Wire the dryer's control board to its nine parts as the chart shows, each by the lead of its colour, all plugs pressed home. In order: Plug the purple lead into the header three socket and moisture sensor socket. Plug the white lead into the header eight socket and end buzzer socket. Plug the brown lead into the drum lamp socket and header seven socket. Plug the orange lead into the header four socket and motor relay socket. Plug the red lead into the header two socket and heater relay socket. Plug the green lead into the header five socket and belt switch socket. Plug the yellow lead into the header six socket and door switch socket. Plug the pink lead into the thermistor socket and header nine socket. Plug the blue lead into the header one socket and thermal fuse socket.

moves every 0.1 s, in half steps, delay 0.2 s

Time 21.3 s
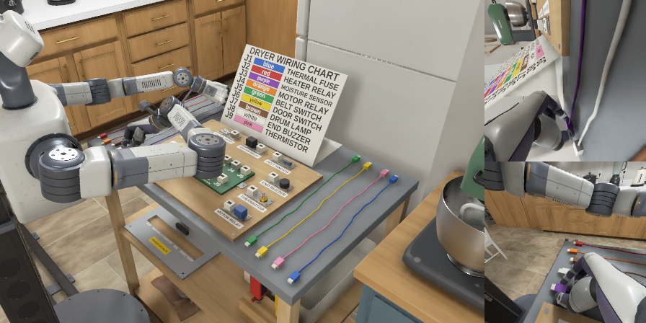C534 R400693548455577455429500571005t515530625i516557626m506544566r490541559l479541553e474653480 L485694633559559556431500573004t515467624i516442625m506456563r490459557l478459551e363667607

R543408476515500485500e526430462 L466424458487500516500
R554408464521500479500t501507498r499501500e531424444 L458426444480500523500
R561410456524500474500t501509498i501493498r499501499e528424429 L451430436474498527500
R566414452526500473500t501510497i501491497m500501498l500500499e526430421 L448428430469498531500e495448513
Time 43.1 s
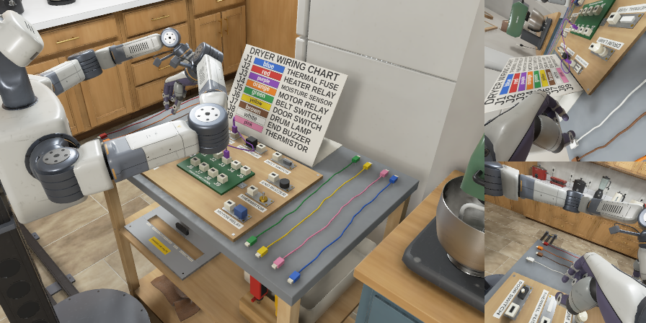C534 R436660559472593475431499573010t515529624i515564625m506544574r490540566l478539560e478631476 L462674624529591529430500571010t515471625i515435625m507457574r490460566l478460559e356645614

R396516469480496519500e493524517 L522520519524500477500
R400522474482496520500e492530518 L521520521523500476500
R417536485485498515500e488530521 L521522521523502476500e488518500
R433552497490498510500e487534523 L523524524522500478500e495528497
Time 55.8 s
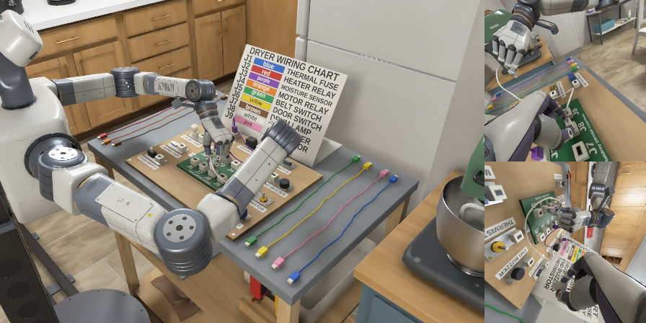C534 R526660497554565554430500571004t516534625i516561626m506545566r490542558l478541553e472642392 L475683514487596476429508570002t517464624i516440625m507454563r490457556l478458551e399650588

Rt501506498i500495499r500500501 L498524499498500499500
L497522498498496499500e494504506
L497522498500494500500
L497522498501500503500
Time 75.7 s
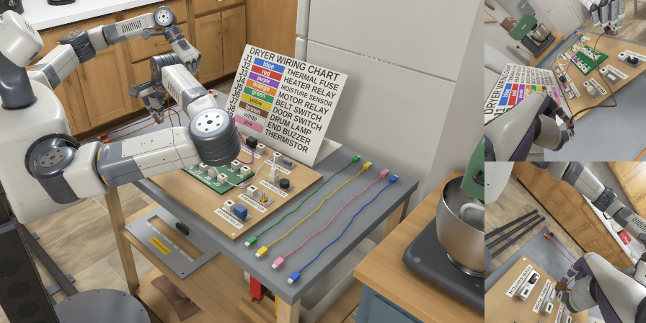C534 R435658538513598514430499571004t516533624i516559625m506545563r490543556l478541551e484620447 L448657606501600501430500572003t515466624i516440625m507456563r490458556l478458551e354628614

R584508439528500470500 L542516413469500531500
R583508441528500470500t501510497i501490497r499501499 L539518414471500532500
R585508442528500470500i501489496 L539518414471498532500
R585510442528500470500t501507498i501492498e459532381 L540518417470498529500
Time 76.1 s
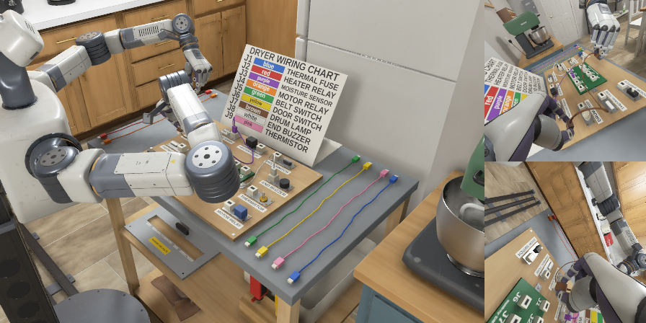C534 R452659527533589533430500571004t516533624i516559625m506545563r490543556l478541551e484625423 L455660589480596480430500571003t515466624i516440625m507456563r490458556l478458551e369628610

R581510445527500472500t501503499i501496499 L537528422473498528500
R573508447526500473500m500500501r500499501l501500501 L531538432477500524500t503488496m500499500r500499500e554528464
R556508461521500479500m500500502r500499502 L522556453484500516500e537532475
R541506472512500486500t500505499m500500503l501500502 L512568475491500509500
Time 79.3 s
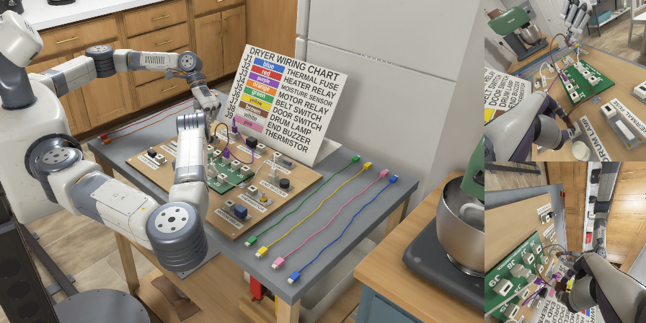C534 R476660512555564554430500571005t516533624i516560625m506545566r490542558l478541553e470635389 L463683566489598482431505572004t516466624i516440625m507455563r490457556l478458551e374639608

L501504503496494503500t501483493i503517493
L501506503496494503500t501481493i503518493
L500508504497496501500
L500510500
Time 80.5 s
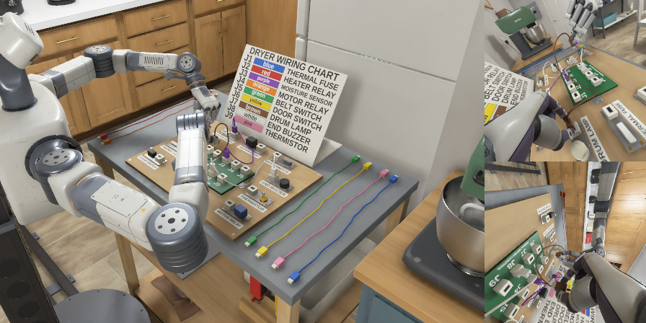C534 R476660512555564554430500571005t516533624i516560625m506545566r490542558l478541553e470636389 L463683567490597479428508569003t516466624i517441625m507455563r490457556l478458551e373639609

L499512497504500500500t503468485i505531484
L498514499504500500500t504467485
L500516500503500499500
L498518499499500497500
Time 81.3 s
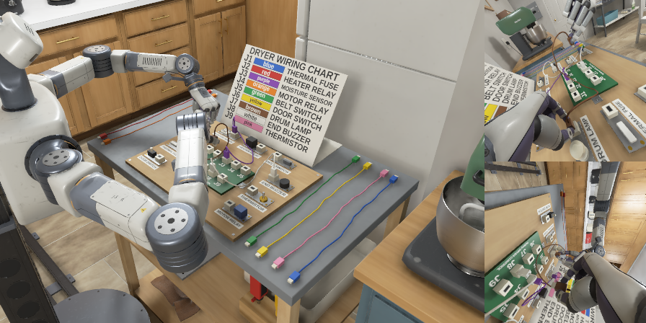C534 R476660512555564554430500571005t516533624i516560625m506545566r490542558l478541553e470636389 L463684567492598480428508568002t516465624i517441625m507455563r490457556l478458551e372640609

L497522498498496499500
L497522498500494500500
L498522499499502502500
L499522497501512503500
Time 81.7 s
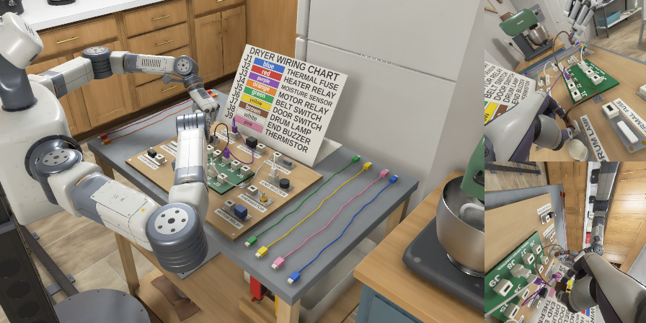C534 R476660512555564554430500571005t516533624i516560625m506545566r490542558l478541553e470636389 L463685567495598478426511567002t516465624i517441625m507455563r490457556l478458551e370641610

hold
hold
hold
L499516497503502504500t501483494i502517494
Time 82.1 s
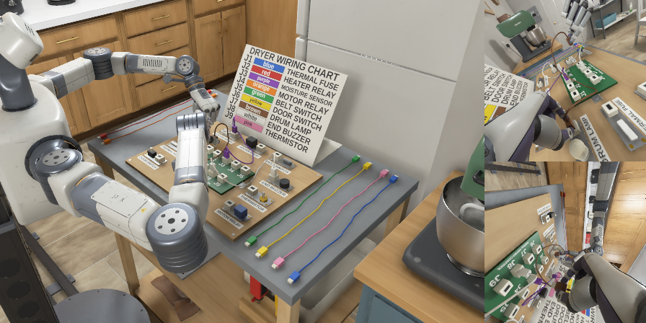C534 R476660512555564554430500571005t516533624i516560625m506545566r490542558l478541553e470636389 L463685567494598479429510570002t516465624i517441625m507455563r490457556l478458551e371641609

L501510498503502506500t500501500i500501500
L502504497505502507500t500502500i500498500
L504500497505500507500t500504500i500496500
L501496498504500505500
Li500498500
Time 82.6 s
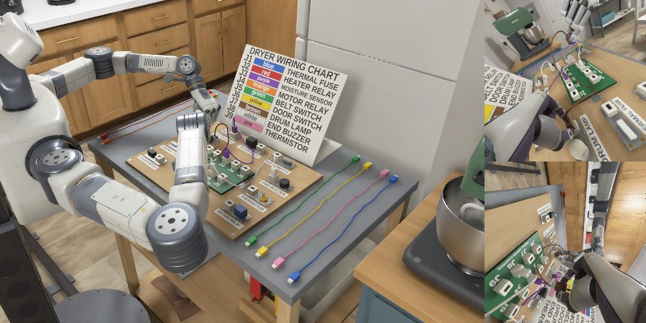C534 R476660512555564554430500571005t516533624i516560625m506545566r490542558l478541553e470636389 L463686567491598481429507570005t516467624i516439626m507455563r490457556l478458551e373641609

Lt500501500m500500501
Lt500501500m500501505r500502503l500500503
Li499499500m500502507r500502506l500501504
Lt499501501m500501507r500501504l501502506
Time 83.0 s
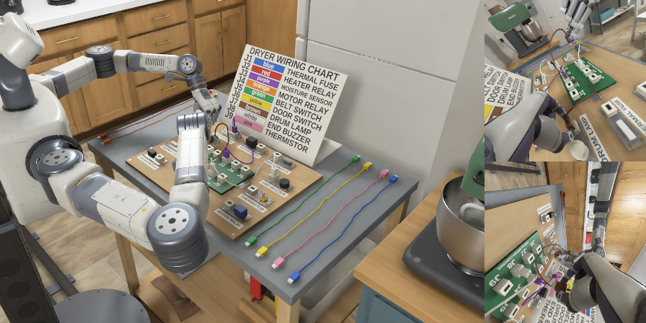C534 R476660512555564554430500571005t516533624i516560625m506545566r490542558l478541553e470636389 L463685567489598483429504570009t516469624i516436625m507455563r490457556l478458551e374639608

Lm499499504r500500503l501501503
L502496501m499499503r500500502l500500502
L502490501r500500502l500500502
L503478502m500501503r500500502
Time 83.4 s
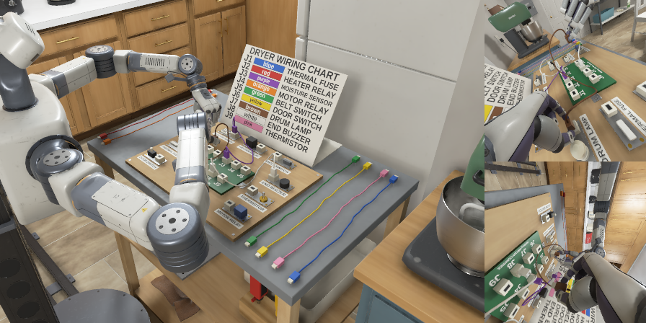C534 R476660512555564554430500571005t516533624i516560625m506545566r490542558l478541553e470636389 L463685567489598483429504570010t515471625i515435625m507456571r490459561l478460557e374639608

L503464504m500500502r500500502e501476498
R497500501 L503452506m500500502r500500502
R493500505 L505446512503500499500r500500502l501501501
R479502513 L504446518506500497500
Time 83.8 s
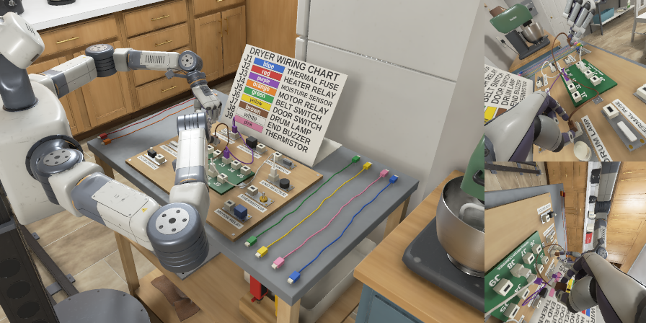C534 R476660512555564554430500571005t516533624i516560625m506545566r490542558l478541553e470636389 L464681567489598483429504570010t515471625i515435625m506457573r490459564l478460558e374637608

R464508523 L501454526511500492500
R454522529t501505499i500494499r500499501l500499500 L499464534516500488500
R455538527e520500530 L500476537521500487500
R465556522 L500484532520500488500
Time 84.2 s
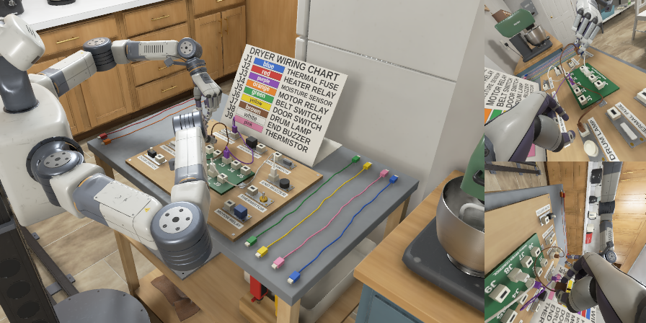C534 R473661514555564554430500571005t516533624i516560625m506545566r490542558l478541553e472637392 L465671570491599487429503571010t515471625i515435625m506456574r490459566l479461559e374632608

R481568510 L501490523514500492500
R492570502 L499498513507500495500
R500558500
R500540500 L499500502
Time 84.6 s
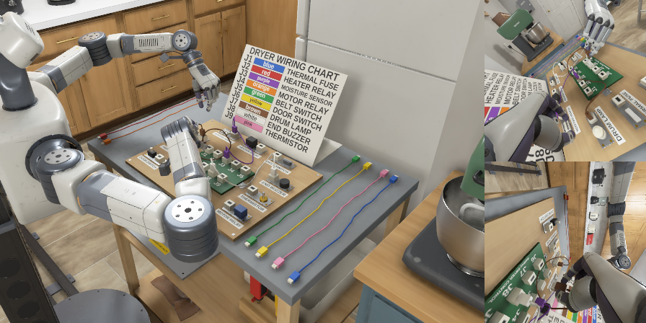C534 R466670519555564554430500571005t517532624i516560626m506545566r490542559l478540553e475639397 L465668577498600498429500571010t515471625i515435625m506456574r490459566l479461559e371628609

R500524500
R500512500
R500504500
R500502500
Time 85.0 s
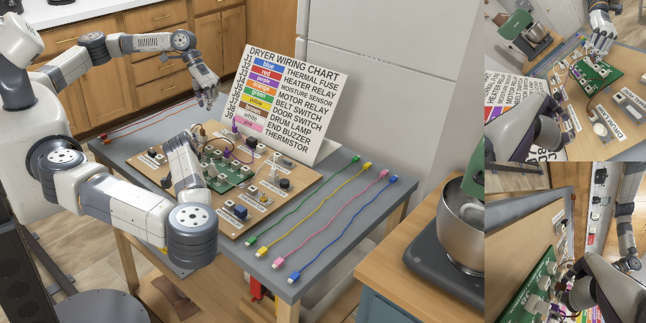C534 R466679519555564554430500571005t517532624i516560626m506545566r490541559l478540553e475643397 L465667578500600500429500571010t515471625i515435625m506456574r490459566l479461559e370628609

hold
hold
R501502503503496495500
R501506503505492491500
R501510503
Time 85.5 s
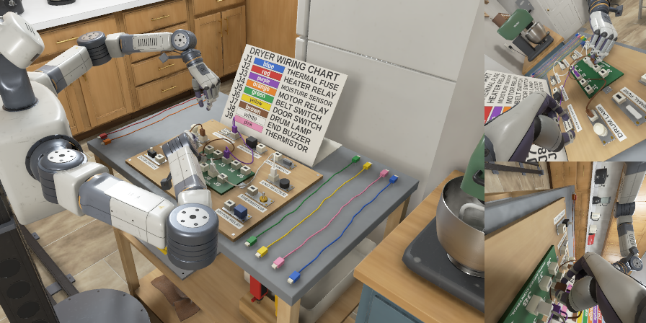C534 R466680519555564554430500571005t517532624i516560626m506545566r490541559l478540553e475643397 L465667578500600500429500571010t515471625i515435625m506456574r490459566l479461559e370628609

R500510500
R500508500
R500506500499500502500
R502502501490500510500
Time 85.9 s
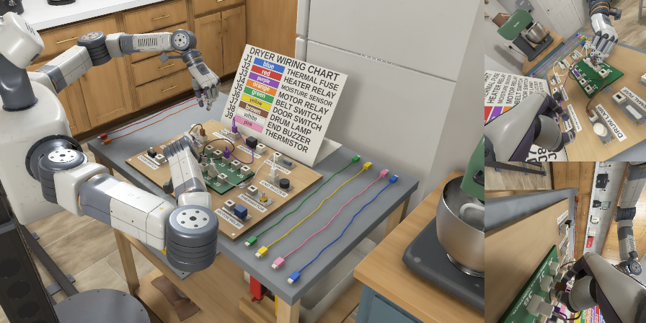C534 R466681519555561557427501568005t517532624i516560626m506545566r490541559l478540553e475644397 L465667578500600500429500571010t515471625i515435625m506456574r490459566l479461559e370628609

R504500505478502522500
R506498506470502529500
R506498506469502531500
R504498505470502529500t500505499i501494498
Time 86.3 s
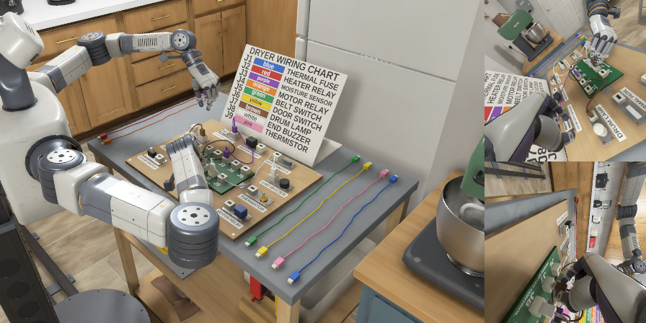C534 R466682519551567553427501569005t516532624i516560626m506545566r490541559l478540553e476642399 L465667578500600500429500571010t515471625i515435625m506456574r490459566l479461559e370628609

R504496505470502529500r500501499
R504496505470502529500
R504498505469502531500i501495498
R504498505469502531500e516486546
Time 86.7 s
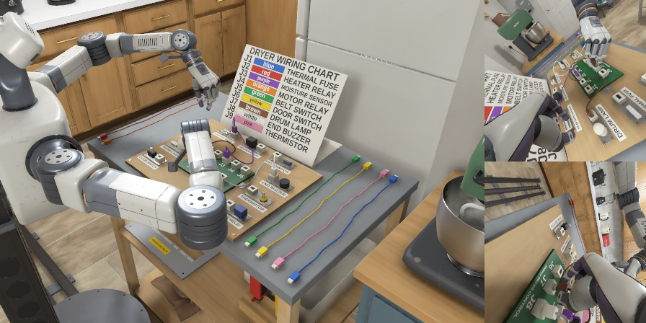C534 R466682520536586537428500570005t516532624i516559626m506545566r490542559l478540553e480638406 L465667578500600500429500571010t515471625i515435625m506456574r490459566l479461559e370628609

R504498505471502527500
R503498504481502517500
hold
R500500500499500502500
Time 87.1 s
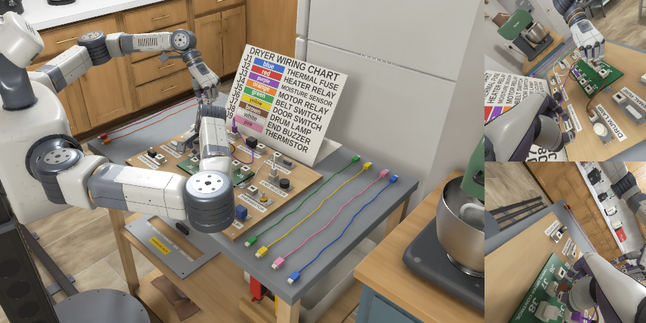C534 R466682520518597518429500570005t515532625i516559625m506545566r490542558l478540553e483636415 L465667578500600500429500571010t515471625i515435625m506456574r490459566l479461559e370628609

hold
hold
hold
hold
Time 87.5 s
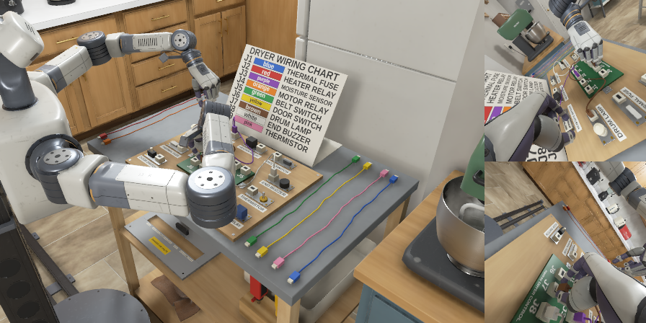C534 R466682520515598515429500571005t515532625i516559625m506545566r490542558l478540553e483636417 L465667578500600500429500571010t515471625i515435625m506456574r490459566l479461559e370628609

hold
hold
hold
hold
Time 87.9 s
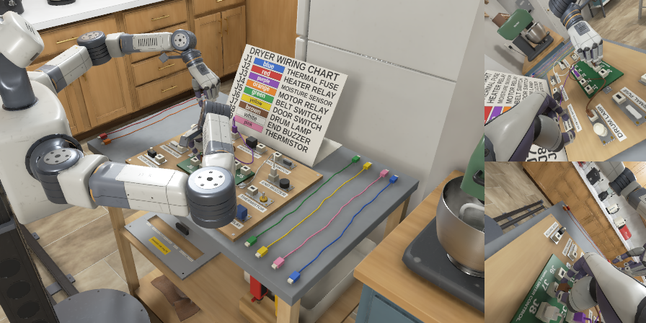C534 R466682520515598515429500571005t515532625i516559625m506545566r490542558l478540553e483636417 L465667578500600500429500571010t515471625i515435625m506456574r490459566l479461559e370628609

hold
hold
hold
hold
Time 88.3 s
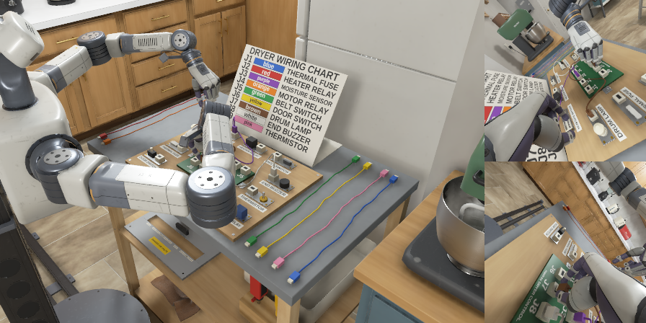C534 R466682520515598515429500571005t516532625i516559625m506545566r490542558l478540553e483636417 L465667578500600500429500571010t515471625i515435625m506456574r490459566l479461559e370628609

R500500500499502502500t502507498i501494498
R502502501498502503500t502508498i501493498m500500499l501501500
R503504499500502504500t502509498m500500498r500500499l501501499
R503506499500500504500i501492498
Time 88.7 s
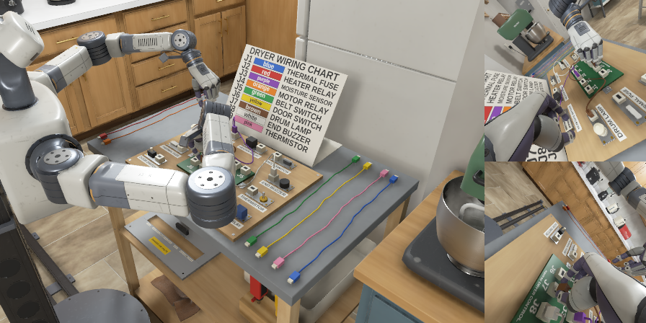C534 R466682520514598514430500571005t516532624i516559625m506545566r490542558l478540553e483636417 L465667578500600500429500571010t515471625i515435625m506456574r490459566l479461559e370628609

R500508500501500503500m500500498r500501498
R499508502501500503500t501510497i501490497l500500499
R499510502t501512496i501488496
R503508499t500515495i503486495
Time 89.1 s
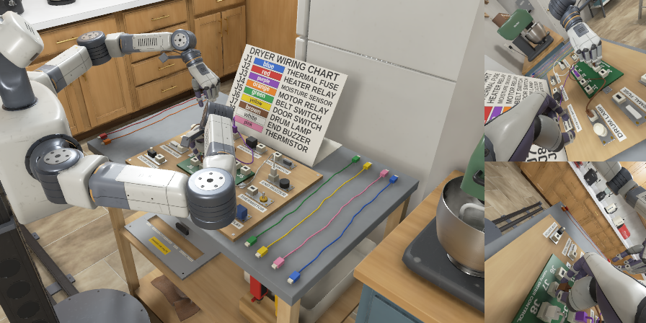C534 R466683520512598514430498571004t517533625i516559625m507545564r490543557l479541552e483637417 L465667578500600500429500571010t515471625i515435625m506456574r490459566l479461559e370628609

R503508499t500516494i503484494
Rt501518494i503483493
Rt501519494i502482493
Ri503482493
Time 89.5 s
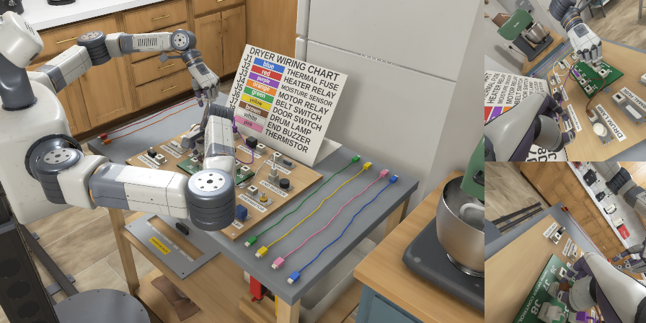C534 R466683520511598515430497571003t516533624i516559625m507545563r490543556l478541551e483637416 L465667578500600500429500571010t515471625i515435625m506456574r490459566l479461559e370628609

hold
R502506501501500503500t503527489i505474488
Rt503532485i505469484
R502508501502500505500t504532485
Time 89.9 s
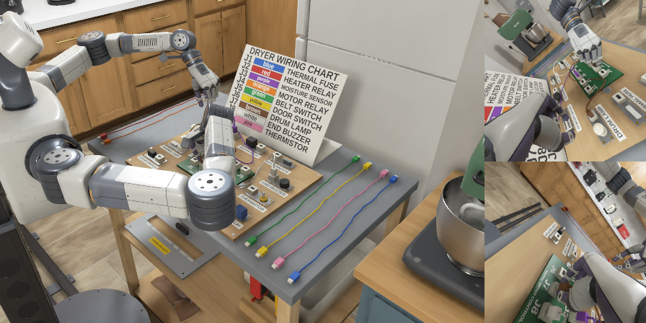C534 R466683520511598515430497571003t515533624i517558625m507545563r490543556l478541551e483637416 L465667578500600500429500571010t515471625i515435625m506456574r490459566l479461559e370628609

R503508502502498505500t504532485
R503510502502498505500i506468483
R502514501502500505500
R502518501503500504500
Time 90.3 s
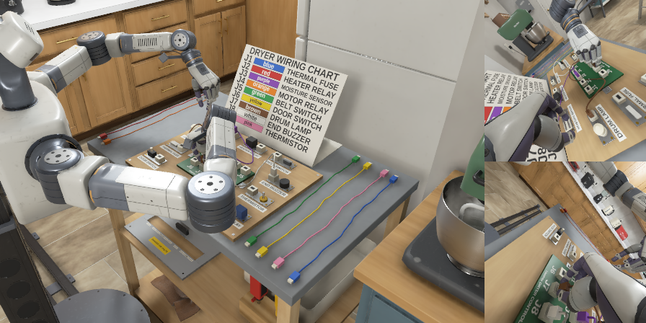C534 R467683520508598516430494571002t515534624i516558625m507545563r490543556l478541551e483638416 L465667578500600500429500571010t515471625i515435625m506456574r490459566l479461559e370628609

R502518501
R503520502501500503500
R503522502501500503500
R503524502501498503500
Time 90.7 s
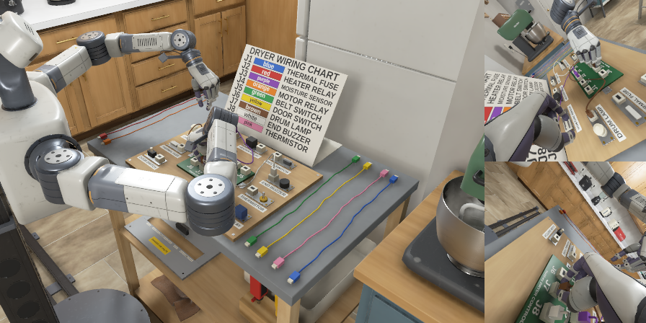C534 R467684520507598518430492571002t515534624i516558625m507545563r490543556l478541551e483639415 L464667578500600500429500571010t515471625i515435625m506456574r490459566l479461559e370628609

R503520502501492503500
R503516502501496503500
R503516504499506502500
R503516504499512502500
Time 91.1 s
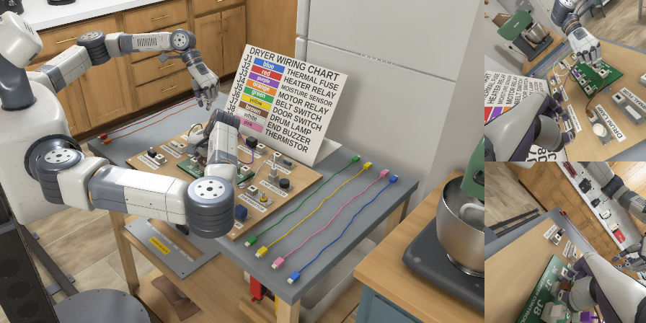C534 R467685519504598519428490569002t515534624i516558625m507545563r490543556l478541551e483640415 L464667578500600500429500571010t515471625i515435625m506456574r490459566l479461559e370628609

hold
hold
hold
R503512504496498495500t504529487i506471486
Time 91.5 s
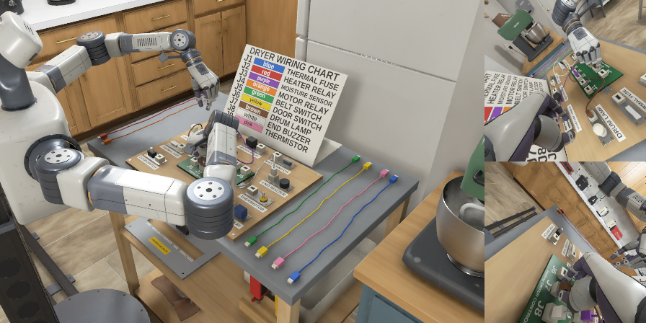C534 R466685519505598519432489572002t514534624i516558625m507545563r490543556l478541551e482640414 L464667578500600500429500571010t515471625i515435625m506456574r490459566l479461559e370628609

R501508503494498490500t503516494i503484493m500499504r500498503l501499502
R500504504492496489500t501500499i500500499m500497507r500498507l501498506e504480514 Le500502500
R498500503494496490500t500495500i499506500m500499506r500498508l501498507
R499500502495498493500t500495501i499507501m500500505r500499507
Rt500496501i499506501m500500504r500499505l500500503
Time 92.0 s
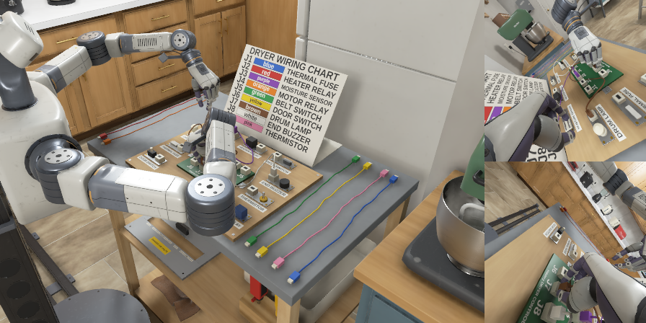C534 R466685520509598516430495572003t515533624i516559625m507543566r490541559l479540554e483639416 L465667578500600500429500571010t515471625i515435625m506456574r490459566l479461559e370628609

Ri500502501m499500505r500500504
Rt500499500m499501505r500500501
Rt500500501i500499500m499501505r500500499
Rt500500501m500502505
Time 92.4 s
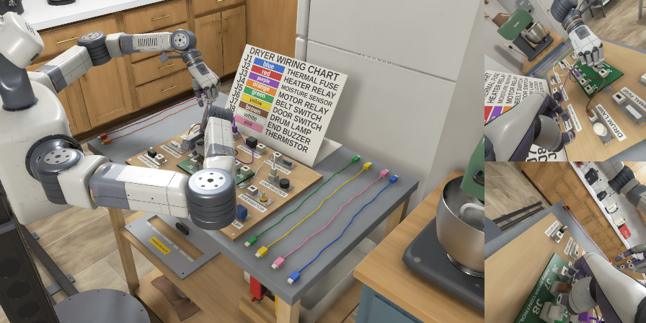C534 R466685520512598514430499571011t515528624i515566626m507543572r490540567l479539559e483637417 L465667578500600500429500571010t515471625i515435625m506456574r490459566l479461559e370628609

Rt500499500
Rt500500499m500501502
hold
R500496500 L499500502
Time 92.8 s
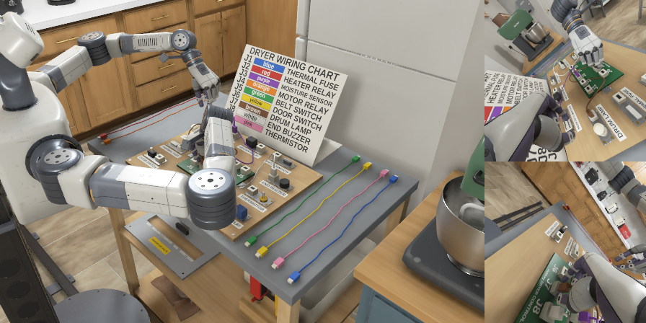C534 R466685520513598514430499571010t515529625i515565626m506544577r490540566l479539559e483637417 L465667578500600500429500571010t515471625i515435625m506456574r490459566l479461559e370628609

R498484499m500501500 L495500509502500497500
R497464498m500500499 L488500518505500496500
R492438498499498502500 L477498533509500491500
R486416501495498504500m500500498 L467496546511500488500
R478400511491500509500m500499498 L457496561516500484500
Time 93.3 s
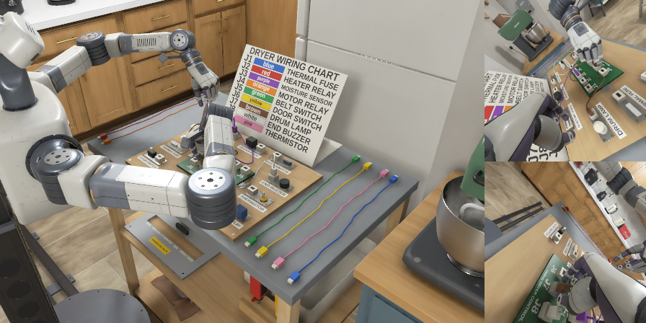C534 R466682519512598514430499571011t515529624i515565626m506545577r490540566l479539559e483636416 L464667579501600501429500571010t515471625i515435625m506456574r490459566l479461559e368628610

R467402525486500513500e506450554 L451498571517500482500e424502522
R452420540480500519500e506450575 L448498576517502482500e418502520
R436446549477500521500e507458586 L448498576518502480500
R419476555476500523500e504474599 L448498576520502481500
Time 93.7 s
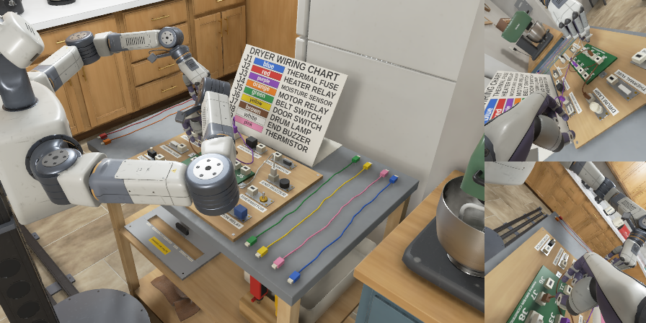C534 R462664521507599509429499571010t515529624i515565626m506544575r490540566l479539559e484629422 L457667590511599511429500571010t515471625i515435625m506456574r490459566l479461559e357629614

R408498558477500521500e501484597 L449498575520500481500
R398510560477500524500e496492601 L448496576519500483500
R397512561477500524500e490494604 L451498576517500482500
R394514562477500524500 L456502574518500480500
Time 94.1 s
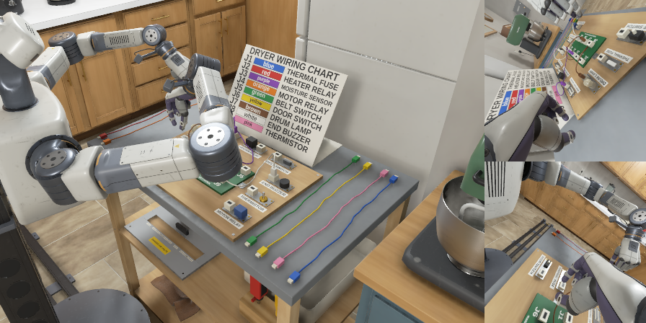C534 R447658531493600494429499571010t515529624i515565626m506544575r490540566l479539559e485622440 L447666606524594523430500571010t515471625i515435625m506456574r490459566l479461559e341630616

R397514561477500521500 L469508572518500480500
R395514561478500522500 L488514567520500481500
R397512561478500522500e467514601 L510522565520500481500
R395514561477500524500e460516601 L530534560520502481500
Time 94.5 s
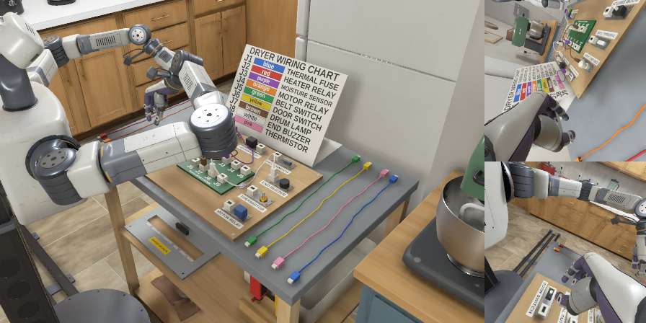C534 R426660542478595478429500571010t515529624i515565626m506544575r490540566l479539559e482622461 L439666621536587534430501572010t515471625i515435625m506456574r490459566l479461559e327634616

R398516560478500522500e454522598 L545540559520502481500
R399520558478500522500e450532593 L553544557520500481500
R405526555480500519500e447536587 L556544556518500480500
R418540548485500515500 L557544555517500482500
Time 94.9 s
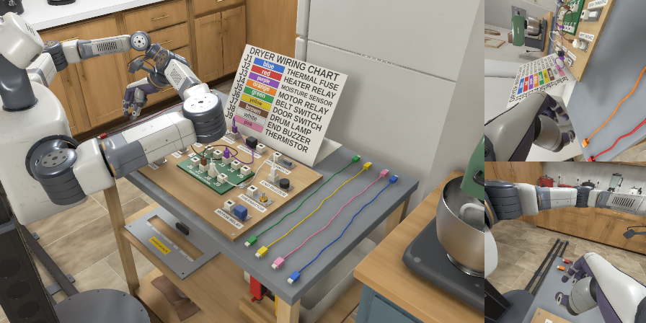C534 R405662553464586464429500570010t515529624i515565626m506544575r490540566l479539559e474626481 L444671633546577544431500572010t515471625i515435625m506456574r490459566l479461559e327638616

R432556540491500511500e459564557 L555544554516500484500
R448574531 L551546549514500487500
R460582526 L546546544510500490500
R467582523 L540540536
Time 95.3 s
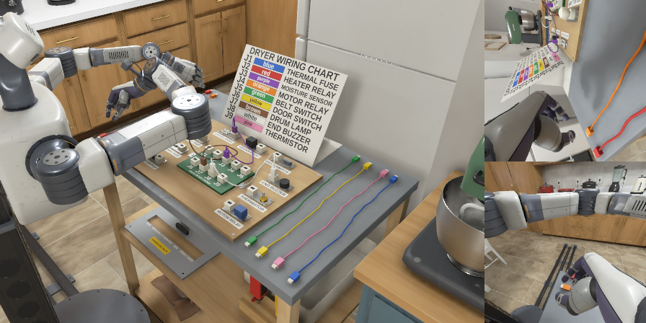C534 R388669562456577454429501570010t515529624i515565626m506544575r490540566l479539559e464635496 L455679645555566552431500572010t515471625i515435625m506456574r490459566l479461559e335644616

R469574519 L530534528502500497500
R476552514 L519522520
R486534508 L512516511
R493516505e494516503
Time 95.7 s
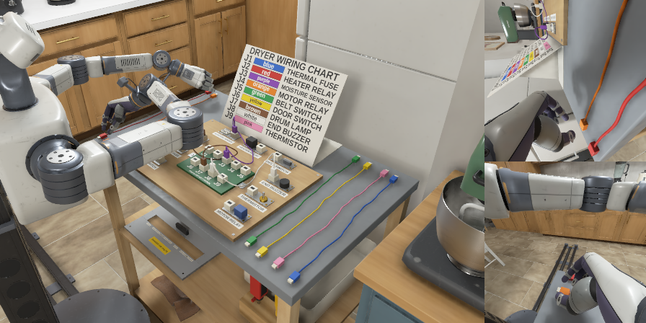C534 R381684567455576454429500570010t515529624i515565626m506544575r490540566l479539559e459646501 L463687652558561555431500572010t515471625i515435625m506456574r490459566l479461559e345650615

Re497510501 Le502494501
hold
hold
R502504501 L499504502
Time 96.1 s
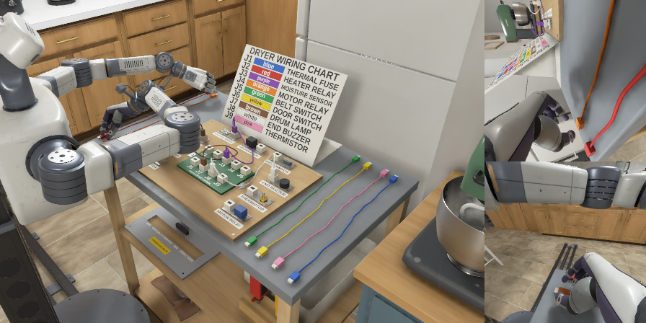C534 R379689568455577454429500570010t515529624i515565626m506544575r490540566l479539559e457649503 L465689654558560555431500572010t515471625i515435625m506456574r490459566l479461559e347652615

R502510501498500499500 L499510502501498498500
R502518501 L499518502
R500520500 L497522501503498499500
R502520501 L496522503
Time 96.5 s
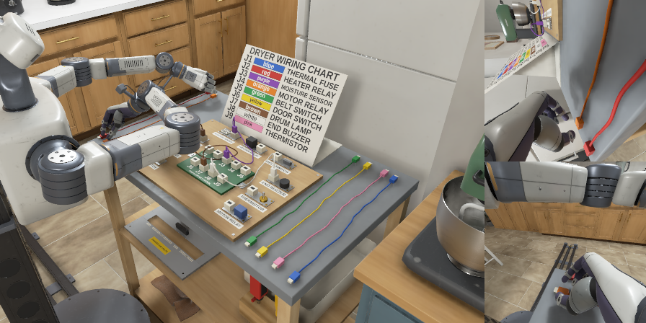C534 R379690569455577454429500570010t515529624i515565626m506544575r490540566l479539559e457650503 L464690654558560555431500572010t515471625i515435625m506456574r490459566l479461559e347652615

R502518501 L499520502
R500514500 L500514500
R500508500e496518500 L500510500
R500504500e498512499
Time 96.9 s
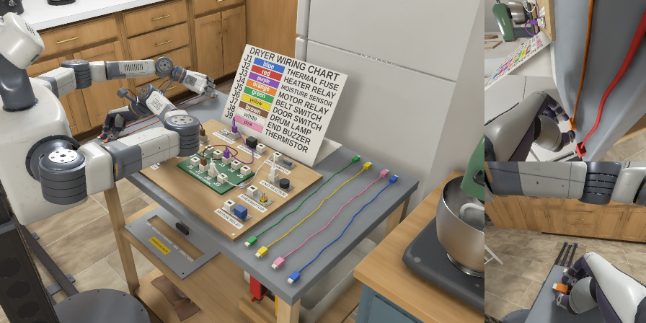C534 R379693569455577454429500570010t515529624i515565626m506544575r490540566l479539559e456652503 L464694654557559557430500571010t515471625i515435625m506456574r490459566l479461559e346654615

hold
hold
hold
hold
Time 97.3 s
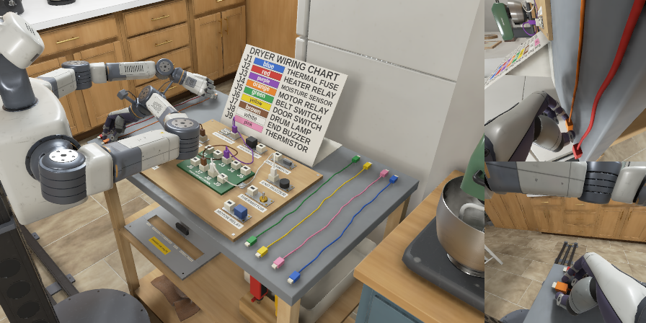C534 R379695569455577454429500570010t515529624i515565626m506544575r490540566l479539559e456654503 L464695654557559557430500571010t515471625i515435625m506456574r490459566l479461559e346654615

Rt500504501i500494500 Lt500493500i500505500
hold
Rt500505500i501493499 Li500506500
Rt500507499i501493499 Lt500497499i500502499
Rt500506498m500500499 Lt501493498i501507498m500500499r500500499l500500499
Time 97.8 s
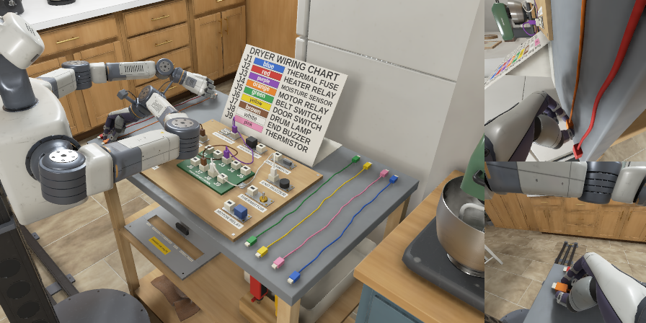C534 R379694569455577454429500570006t515531625i515560626m506543575r490540566l479539559e456654503 L464695654557559557430500571004t515466625i515438626m506456574r490459566l479461559e346654615

Rt500510497i501491497m500500497r500500498l500500498 Lt501488496i502511496m500500497r500500497l500500497
Rt500515495i502486494r500500497 Lt501486495i502513495l501500497
Rt500510497i502490496m500500497r500500497l501500497 Lm500500497r500500497
Rt500507498i501494498m500500497r500500497 Li502513496m500500497r500500497l501499497
